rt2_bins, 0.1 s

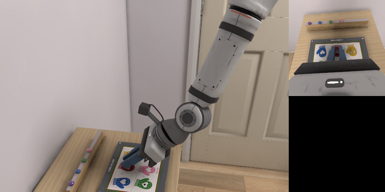R 721 200 33, 72 -12 -69, -17 -99 0, 12. Camera 683 790 548, -1 -88 -48, -100 2 -1

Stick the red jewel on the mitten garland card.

0 128 128 127 128 128 128 254
